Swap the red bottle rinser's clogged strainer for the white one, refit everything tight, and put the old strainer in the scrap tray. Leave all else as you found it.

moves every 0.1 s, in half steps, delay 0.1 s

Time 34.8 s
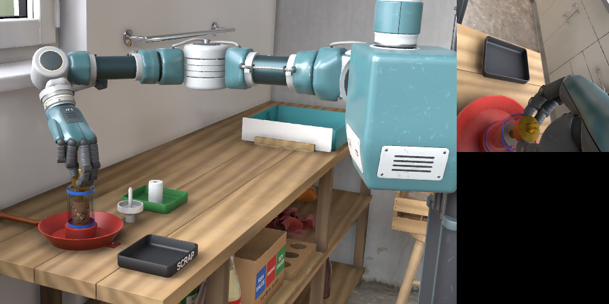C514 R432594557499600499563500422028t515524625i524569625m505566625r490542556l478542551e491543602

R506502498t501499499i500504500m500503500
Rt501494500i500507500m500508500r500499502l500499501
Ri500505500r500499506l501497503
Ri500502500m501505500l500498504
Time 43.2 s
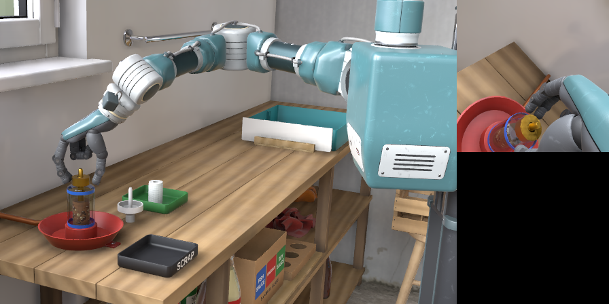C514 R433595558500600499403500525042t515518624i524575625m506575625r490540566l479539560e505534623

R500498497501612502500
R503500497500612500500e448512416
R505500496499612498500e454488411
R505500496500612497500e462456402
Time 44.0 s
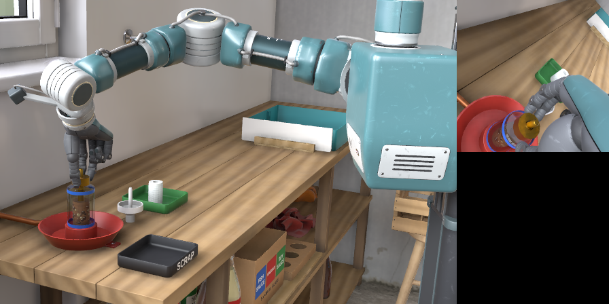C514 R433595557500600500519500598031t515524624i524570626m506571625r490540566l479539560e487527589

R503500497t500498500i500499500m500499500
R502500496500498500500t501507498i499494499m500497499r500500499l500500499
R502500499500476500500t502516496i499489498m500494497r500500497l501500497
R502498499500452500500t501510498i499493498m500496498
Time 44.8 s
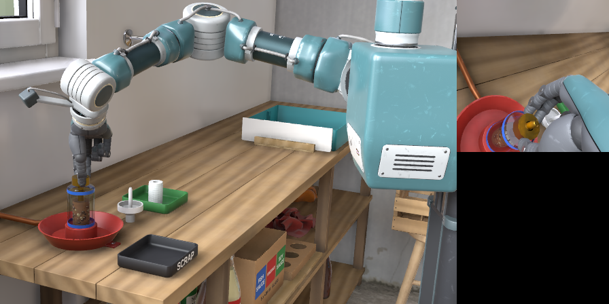C514 R434595558500600500472500596026t514527624i524569625m506568625r490540561l479540555e489525595

R499498496502390499500t503515496i499489497m500493497r500500497l500500498e543486579
R499498496502390499500t504518495i498488497m500492497l500500498
R499498496500390500500t504520494i498487497m500491497r500501498l500501498e555502584
R501498494500390500500t504522493i498487496
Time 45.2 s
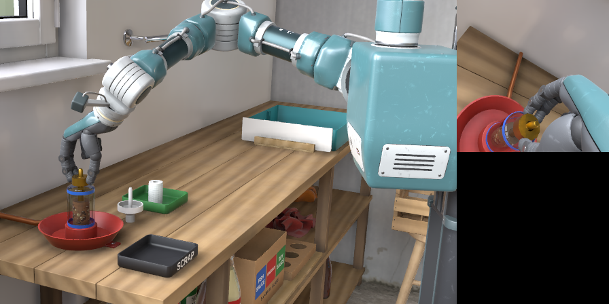C514 R434595558501600501412500548026t513527624i524569625m506567624r490540558l479540553e498521611

R501498494500394500500r499501499e551508564
R501498494498406501500r499501499l500501499
R502500493498414501500
R502500493500422500500
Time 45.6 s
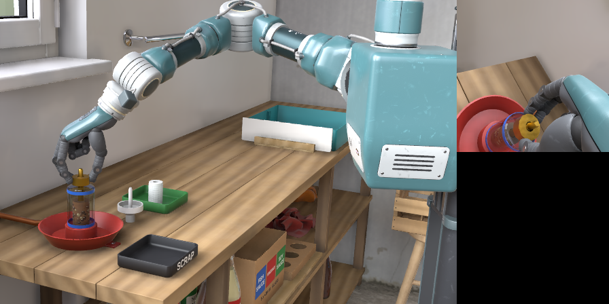C514 R433595558500600501403500477025t513527624i523568625m506567624r490541557l478541551e508523624

R502500493500430500500t506522493r500501499
R502500493499434498500
R503500495499432498500e495554507
R503502495499426498500
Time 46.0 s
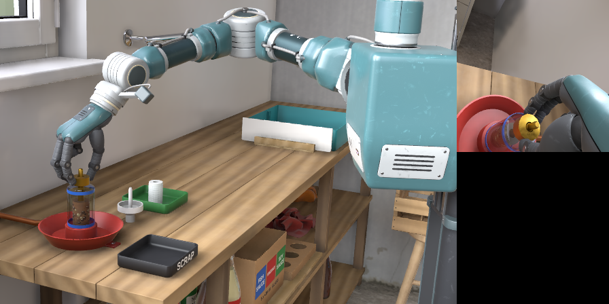C514 R433594558499600501427500432025t513527624i523568625m506567624r490542556l478542551e511527628

R503502495500422497500
R503502495500414497500
R506504495499402496500
R506504495501392494500e441530427
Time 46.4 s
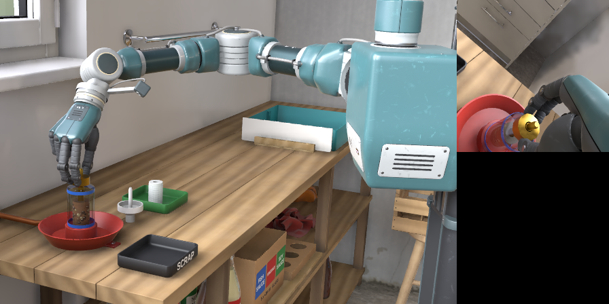C514 R432594558499600501478500403025t514527624i523568625m506566624r490542556l478542551e506537625

R508504494502390496500e430514407
R509502495502402496500
R509502495501422494500
R509496498499448496500
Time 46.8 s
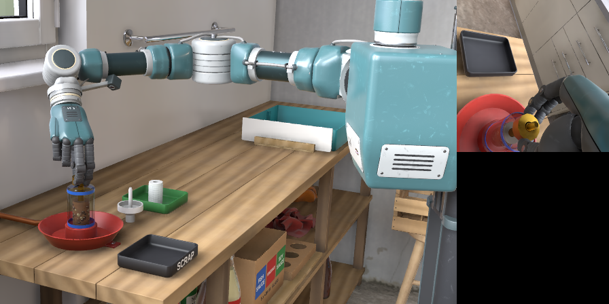C514 R432594558498600500548501412025t514527624i523568625m506566624r490542556l478542551e494541609

R509488498500474497500
R509474498500488497500
R509460498500492497500
R509454498500494497500
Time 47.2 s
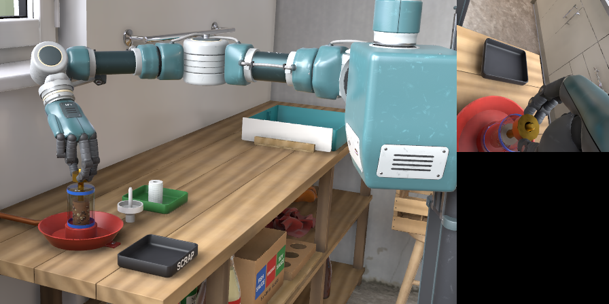C514 R432591558499600499564500423025t514527624i523568625m506566624r490542556l478542551e490540602

R506456498502496499500
R506466498
Rt503519494i499489498m499495498r500501499
R503496497500500497500t502515496i499491498m499497499
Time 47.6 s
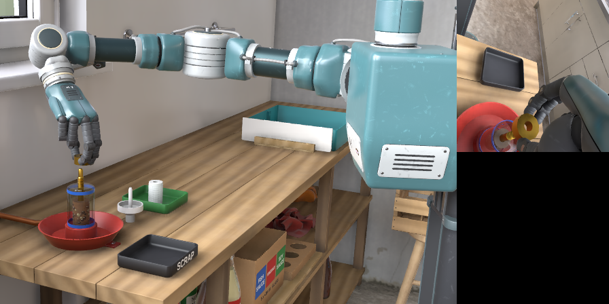C514 R433583558499600500566500425025t516527624i523568625m506566624r490542556l478542551e490537601

Rt502518495i499489498m500495499
Rt502520494i498487497m500494498
Rt502522492i498486496m500492497
R504490505500506500500t502521493i498485496e504490505
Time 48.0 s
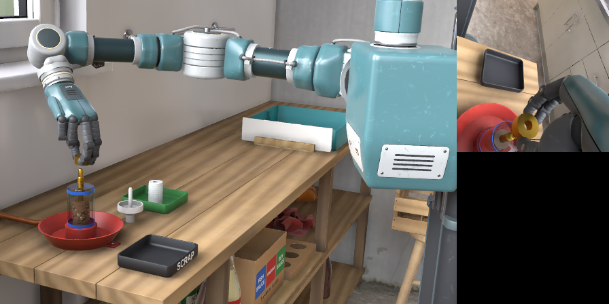C514 R433583558500600500566500425025t516528624i524570626m506567625r490543556l478542551e490537600

R503476516500518500500t502524492i498482495m500490497
R501472540501528502500
R500482564500536500500
R498494581498538501500
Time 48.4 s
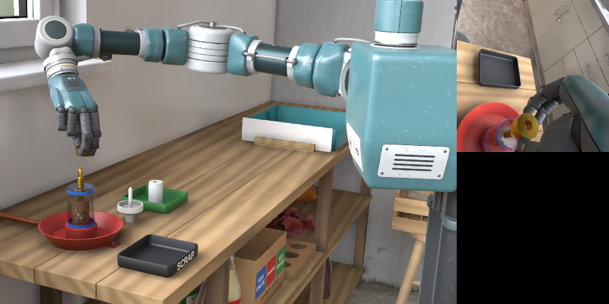C514 R433580564500600500555500416024t515528624i524569626m506566625r490543556l478542551e492535605

R498500584498540501500
R498510584500540500500e534500549
R498520581500538500500e532506543
R499536572501538502500e531518542
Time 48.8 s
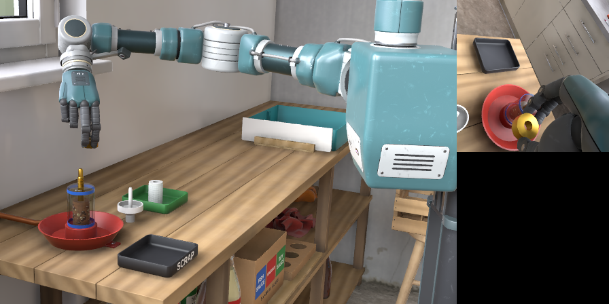C514 R431581582500600499528499404024t515528624i524569626m506566625r490543556l478542551e500535617

R500554561501538502500e529526539
R501568546502538499500
R499574531500538500500
R501582517501538502500
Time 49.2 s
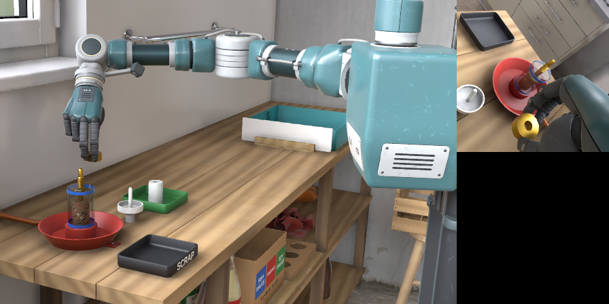C514 R431593594501600500501500400024t515528624i524569626m506566625r490543556l478542551e507540626

R503584507501540502500
R504582502501540502500e528528521
R503576500500538503500e518524516
R502564499500538503500e520520515
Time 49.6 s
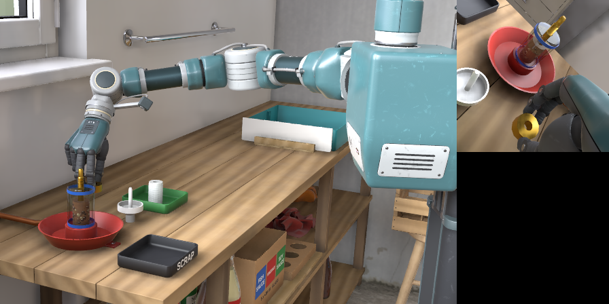C514 R431611596500600500472500404024t515528624i524569626m506566625r490543556l478542551e513547631

R502550499500538503500e516514513
R503534497501534502500e517510512
R503522497500526500500t502522493i498484496m500492497e511506507
R502514496500518500500t501511498i499492499m500496499
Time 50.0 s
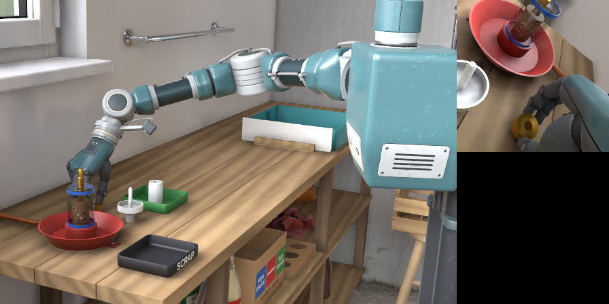C514 R431621596500600500448500414024t515528624i524569626m506566625r490543556l478542551e517549634

R502504499500510500500t500499500i499500500m500500501
R502502499500506500500i499502500m500501500
Rt500499500i500502500m500502500
Rt500499500i500502500m500503500
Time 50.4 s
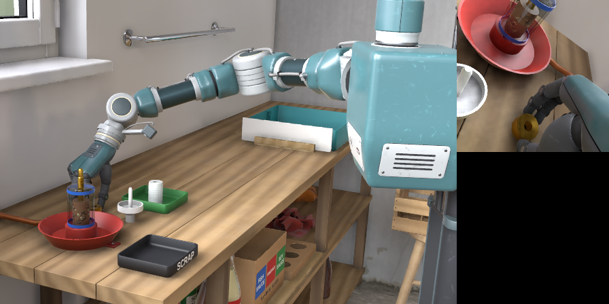C514 R430622596500600499442500419028t515525624i524570626m506566625r490543555l478542551e518549635

Rt500498500i500504500m500504500
Rt500491500i500510500m500509500r500499502l500499501
Rt500486500i499517499m500514500r500498506l500498505
Rt500484500i499522498m500516500r500499504l500499504
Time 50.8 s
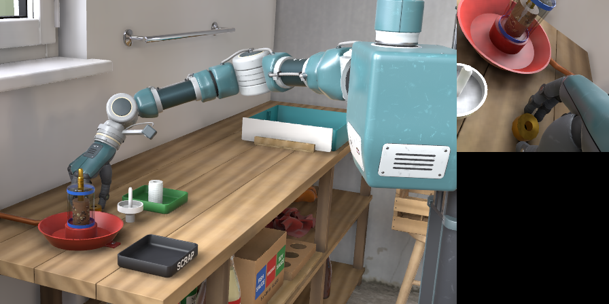C514 R430622596500600499442500419039t515520624i524575626m506573625r490542557l478541551e518549635

Rt500490500i499519498r500499507l500499503
R503490497501502502500i500507500m501508500l501498503
R503464497501510502500i500496501m501505500r500499505
R502432499500520500500i500492501m501502500r500500502l501499503
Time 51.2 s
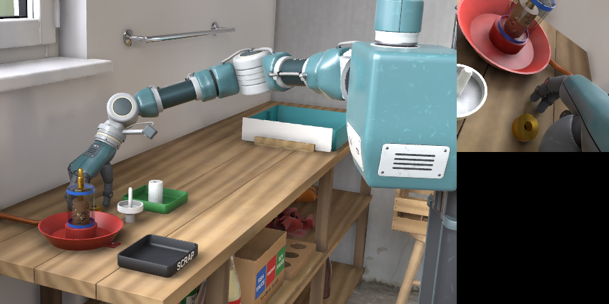C514 R431621596500600500441500419068t515507624i523594624m506587625r490541564l478539556e519549635

R500404497500526500500m500499500r500500501e522450518
R501390494500530500500e523444515
R502384490498532501500l500501501e524450514
R502388480498534501500e516452507
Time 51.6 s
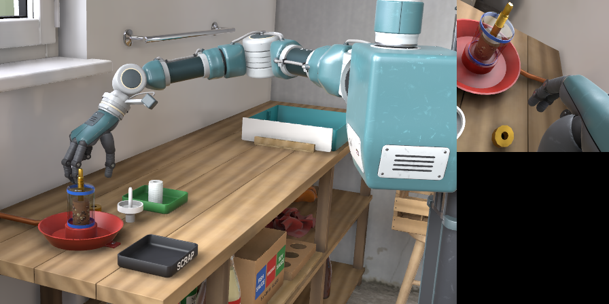C514 R431601595500600500426500432065t515507624i523587625m506587625r490540566l479538559e523540639

R504398461500534500500e507450499
R504412435500532500500
R506442408500532500500
R507472394499532498500
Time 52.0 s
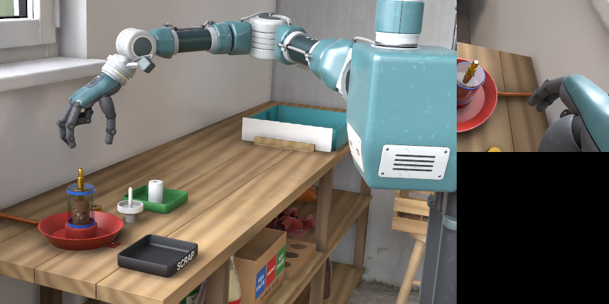C514 R431582586499600500412500452065t515507624i523587625m506587625r490540566l479539559e525529639

R508490386497532500500
R508506388498532501500e448472455
R507530407498534501500
R506556434500534500500
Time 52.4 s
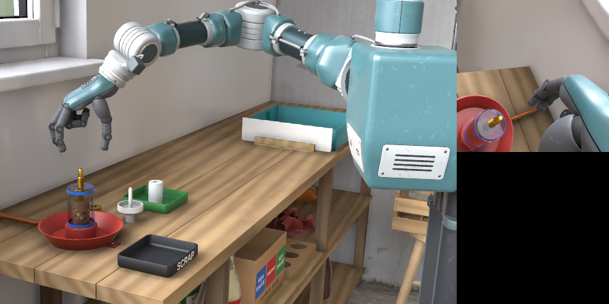C514 R433581563499600500404500473065t515507624i523587625m506587625r490540566l479539559e516523631

R504576466500532500500
R502578490498530501500
R503566500498526501500
R503544497500518500500t500504500i500495500m500496500e484516487
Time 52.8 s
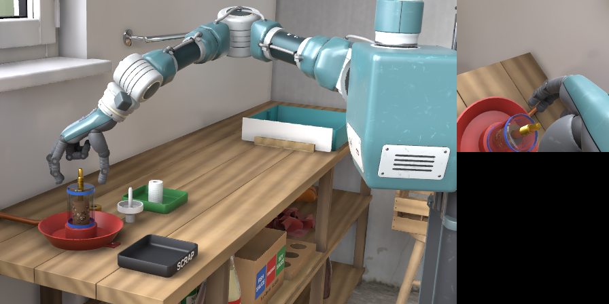C514 R433597558500600500400500496065t515507624i523587625m506587625r490540566l479539559e507526624

R502520496500512500500t500509500i500490500m500491500
R502504496500506500500t500502500i500498500m500499500
Rt501510499i500496500m500496499r500500499l500500499
R502498499500502500500t500502500i500497500m500497500r500500501l500500501
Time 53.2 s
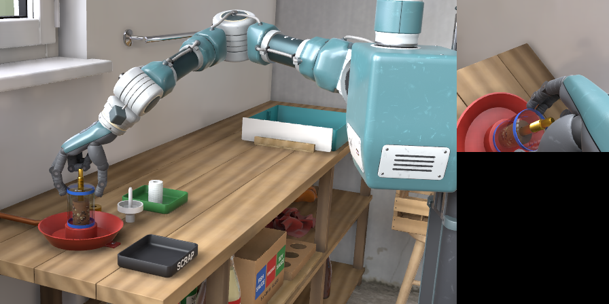C514 R433601557500600500400500503054t515512624i523581625m506582625r490540566l479539559e505528623

Rt500504500m500495500
Rt500502500i500496500m500496500r500500501l500500501
R502490499t500505500i500498500m500498500
R503464500t501515498i500494500m500494499r500500497l501500497
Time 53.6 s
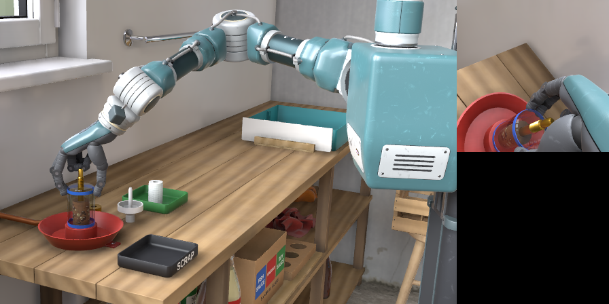C514 R433601557500600500400500504047t515516624i523577625m506578625r490540566l478539560e505528622

R502436499t502524495i499490499m500490498
R503416497t502525494i499488498m500489497r500500497e514460504
R503406497500498500500t501526493i499486497m499486496r500500497l501501497
R503402497t501524494r500500497
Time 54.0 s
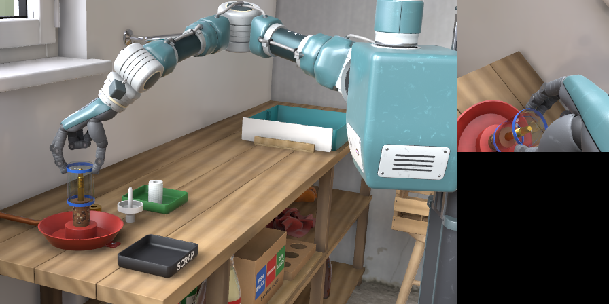C514 R433587558500600500400500504043t516519624i524577625m506578625r490540563l479539557e507523623

R507406499t501522495i499488498m500487497r500500497
R524414501t501520496i499490499m500489498r500500497l500500498e523466510
R551430505t501517497i499492499m500491498l500500498e536470522
R584458512t500513498i499493499m500493499r500501497l500500498e550486540
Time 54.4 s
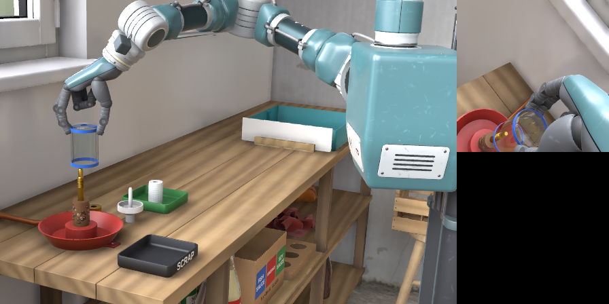C514 R436568558500600500400500503043t515519624i524576625m506578625r490540560l479540554e511515624

R605486516t500509499i499495499m500495499l500501498e559504550
R612506518t500507499i500496499m500496499e563514552
R609520518499498498500r499501499e563522549
R602542515t501510499m500495499l500501500e559528545
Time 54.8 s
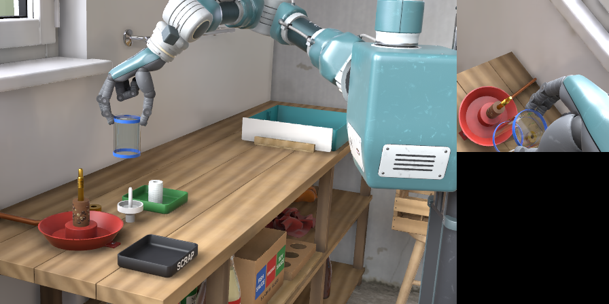C514 R458566562499600500400499503045t515517624i524576625m506578625r490541557l479541552e522514634

R590566513t501515497i499493499m500492498r499501499
R566588509t502520496i499491499m500490498r500501499
R542604505l500500499
R521612501502498499500t501518497r500501499e494542505
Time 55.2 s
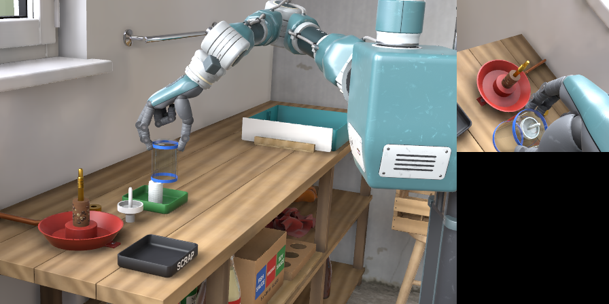C514 R474581566500600500400500502043t515518624i524576625m507578625r490542557l478542552e532522641

R508610501t501517497m500491498
R504596499t501515497i499493499m500492498
R503576497t501513498i499494499m500493499
R503552497t501512498
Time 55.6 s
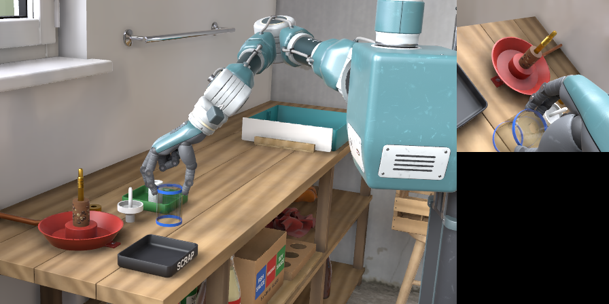C514 R476603566500600500400500502044t515518624i524576625m507578625r490543556l478541551e529531641

R502532499501498502500t501508499i499496500m500496499
R502512499501496502500t500502500i500499500m500499500
R502504499500496500500t500499500i500501500m500501500
Ri500502500m500502500
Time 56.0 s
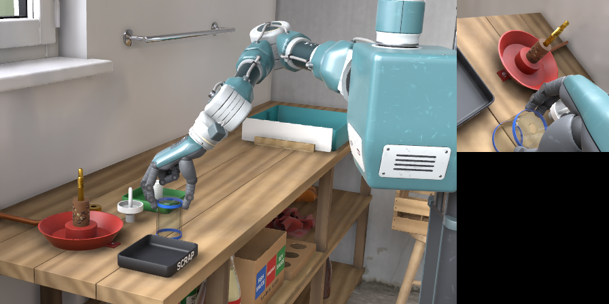C514 R476608566499600500400499500045t515517624i524576626m507578625r490543556l478541551e527534641

Rt500499500i500502500m500502500
Rt500498500i500503500m500503500
R502498499t500493500i500506500m500506500r500499502l500499501
Rt500491500i500508500m500507500r500500504l501497503
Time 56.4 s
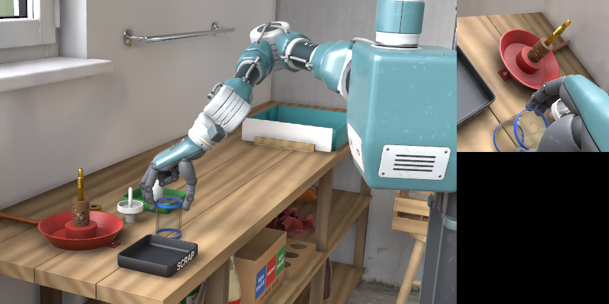C514 R476609566500600500400500499050t515515624i524579625m507581625r490543556l478541551e528535641

R502492499t500493500r500499503l501498505
R502468499r500498506e510482502
R500440497e514470502
R495412494r500500503l500501503e518462506
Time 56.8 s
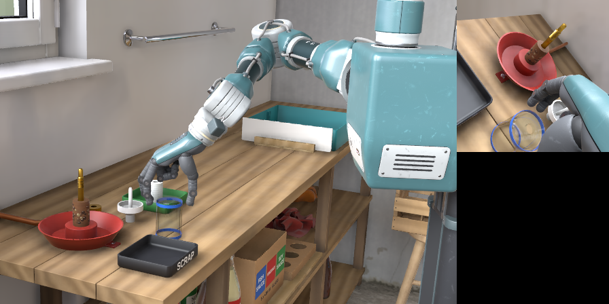C514 R476604566500600500400500499065t515507625i524586625m507587625r490541562l479539556e528533641

R484398493t500503500i500497500m500497500r500500504l500500504e514460502
R461400490500502500500t500505500i500495500m500495500r500500503e496454488
R437416486
R414446482t500504500i500495500m500495500
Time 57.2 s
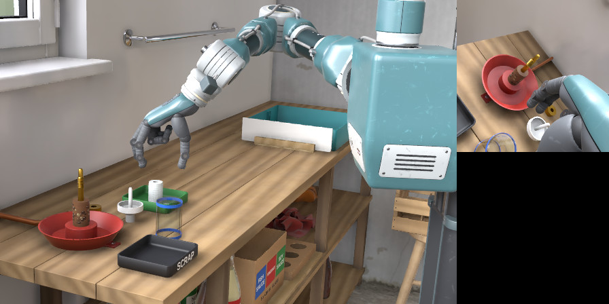C514 R470585565500600500400500500058t515510625i524583625m507584625r490541566l478539560e530524641

R398476479t500504500i500495500m500495500
R393494478t500504500e439490456
R393502478t500504500m500497500e440490451
R401516479t500506499i500497499m500496499r500500499l501500499
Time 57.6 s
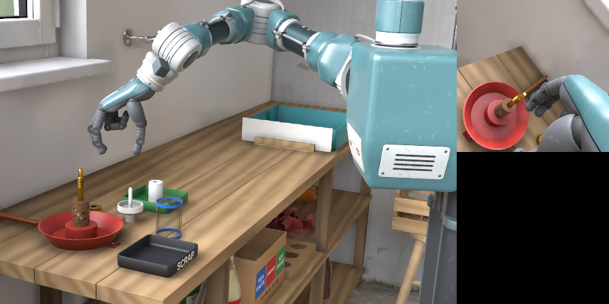C514 R448580560501600500400501500049t515514625i524578625m507578626r490541566l478539560e519519632

R417538482501502502500t500501500i499500500m500499500r500499500l501500500
R448564490i500501500
R482584497
R501590502e485538494
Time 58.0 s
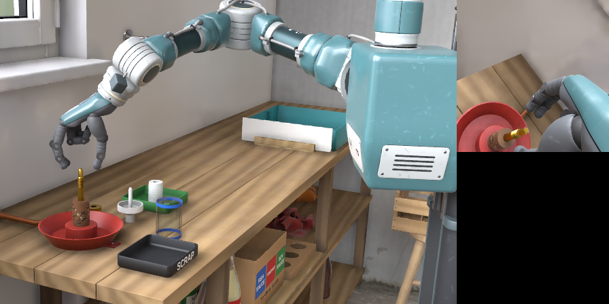C514 R433589557501600500400501501045t515516624i524577625m507577625r490540566l479539560e508522623

R506586501r500501500
R503570497
R503552497500502500500t500503500i500497500m500497500
R502526499500504500500t500509500i500492500m500491500
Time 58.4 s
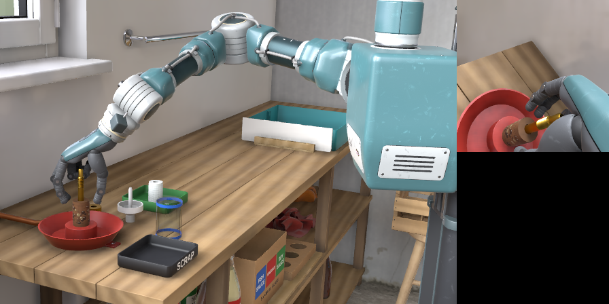C514 R433606557500600500400500501046t515516624i524578625m507577625r490540566l479539560e505530622

R502508499501506502500t500512500i500488500m500489500
Rt500507499i500497500m500497499r500500499l500500499
R503498497t499500500i500499500m500498500r500499500l499500500
Rt500499500i500499500
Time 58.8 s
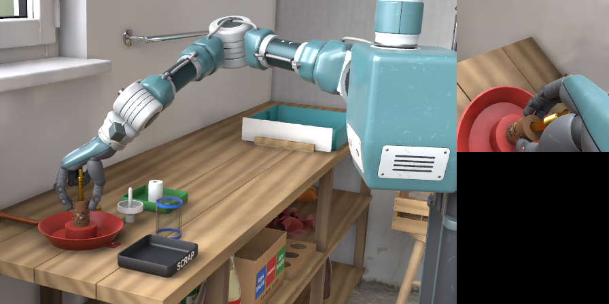C514 R433608558500600500400500504029t515525624i524569625m507569625r490540566l479539559e504532622

Rt501510498i499493499m499493499r500500499l500500499
R502494499t502520494i499489497m499489496r500500497l501501497
R502470499t502525492i498488497m499487495
R503444497r500500497l501501497e509470505
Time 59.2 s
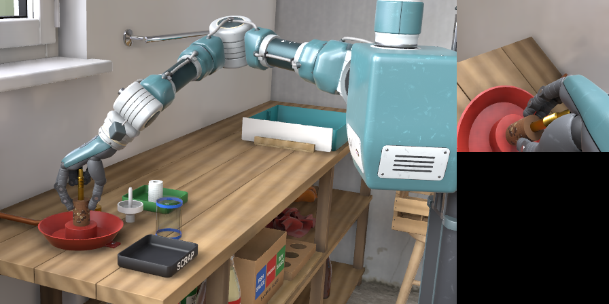C514 R433607558500600500400500504024t516527624i524566625m506567625r490540564l479540558e504532622

R503424497i498488497m500487495r500500497e512460506
R503414497500498500500r500500497l500500498e515458506
R502410499t501523492r500500497l500500498
R502410496499498498500
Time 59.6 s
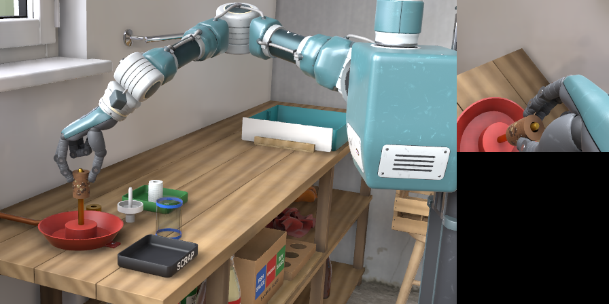C514 R433591558499600500400499503024t515527624i523565625m506567625r490540561l479540555e506524623

R509412492r500501497l500501498
R522418485
R551444467t502522493i499490497l500501498e513466500
R576474451500498500500t501521494m499488496r500501498l500501498e510474500
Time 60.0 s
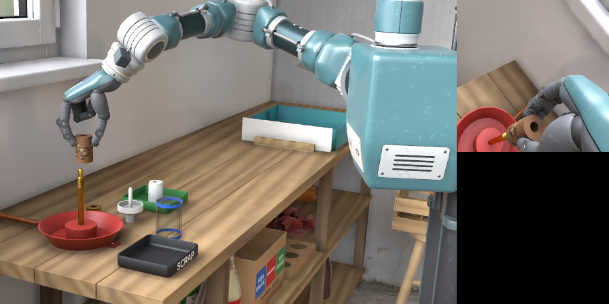C514 R436574556500600500400500503023t515527624i523565625m506567625r490541558l478541553e509517624

R592492442t501520494e506480498
R594500442t501519494i499491497m500489496r499501499e499486493
R592510442500498500500t501517495i499493498m500491496r499502499e492488486
R590524443t501516496m500491497e484492480
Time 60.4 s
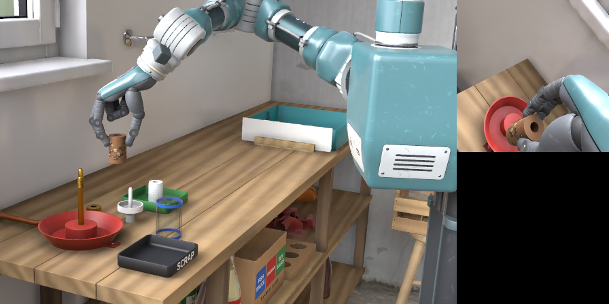C514 R455573545500600500400500502024t515527624i524565625m506567625r490541556l478542551e511512623

R581544448t501517495m500490496e474504474
R569566455t502520494i498491497m500489496e466518471
R551586467e462534472
R532598479500498500500t502522493e463548476
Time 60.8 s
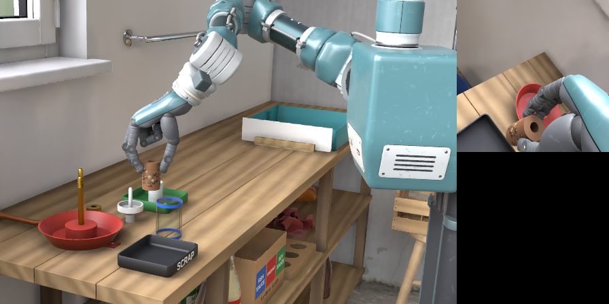C514 R471584535500600500400500501024t515527624i524565625m506567625r490543556l478542551e505512617

R518606491t502523492i499490497m500488495e467560481
R509604495500498500500t502524492m500487495e472564484
R503590497e480560491
R502570499500498500500i498489497e488550494
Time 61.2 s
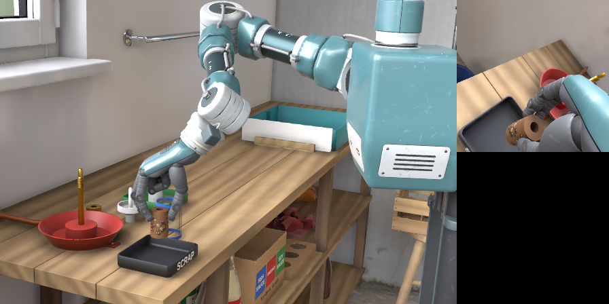C514 R474605534500600500400500500023t515527624i524565625m507567625r490543556l478542551e498524612

R502548499i498490497e492532493
R502532499500498500500t502517495i498492498m499491497
R502516499500496500500t500506499i500497499m500497499
R502504499500496500500t500499500i501500500m500501500
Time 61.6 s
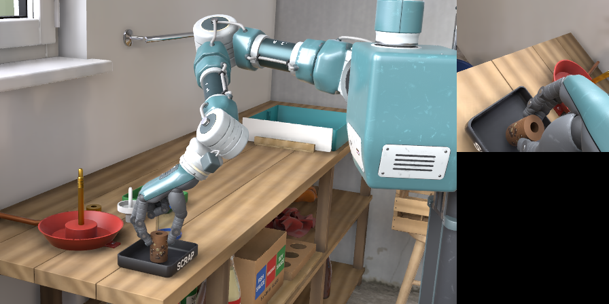C514 R474615534500600500400500498024t515527624i524565625m506567625r490543556l478542551e496531610

Rt500499500i500501500
R502500499t500499500i500502500m500502500
Rt500498500i500503500m500502500
Rt500495500i500506500m500506500r500499501l500499501
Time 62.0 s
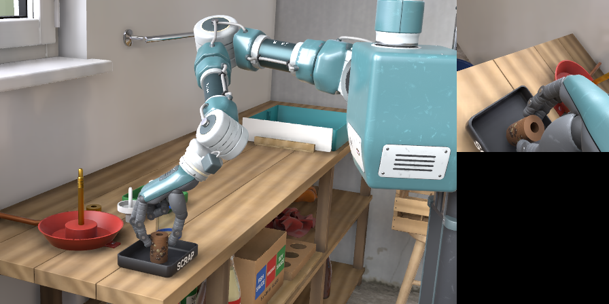C514 R474615534500600500400500497028t514525624i524567625m506569625r490543556l478542551e496532611

Rt500491500i500509500m500508500r500499502l500500503
Rt501493500r500498506l500499504
Ri500505500r500499504l501498506
hold
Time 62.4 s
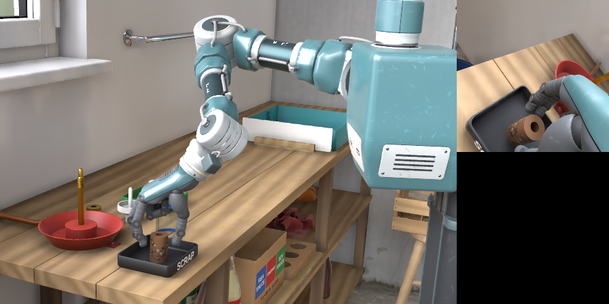C514 R474615534500600500400500497044t515517624i524576625m507577626r490541560l478541554e496532611

R502484499r500498503l500499502
R502458499500502500500r500498503l500500502
R501434507500504500500i499500500r500499503
R499418524501506502500e533446535
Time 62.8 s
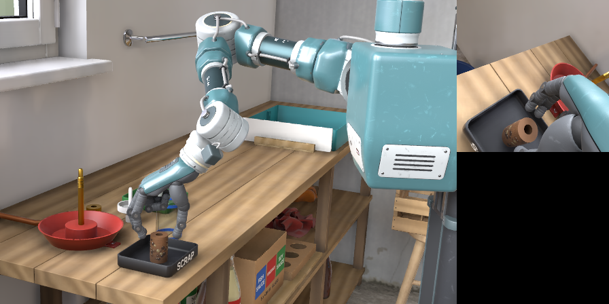C514 R474609534500600499400500498046t515516624i524577625m507577626r490539563l478540558e497530612

R496426552500506500500r500501502e555452559
R493450580500506500500e574474579
R492476599502506499500l501499501e585496586
R492492604502506499500e590512584
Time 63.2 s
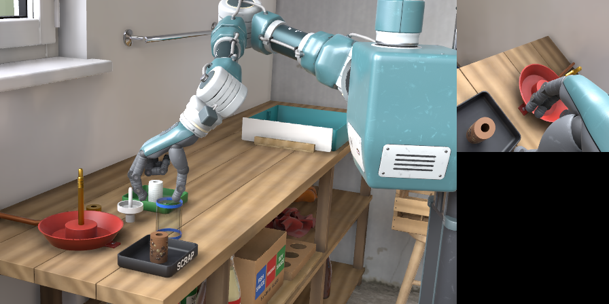C514 R472596547500600500400500502046t515516624i523577625m507577626r490540565l478540559e507521623

R490498603500506500500e595522577
R489500604500506500500e598526568
R492500604503508500500e597526560
R492500604503508500500e598540555
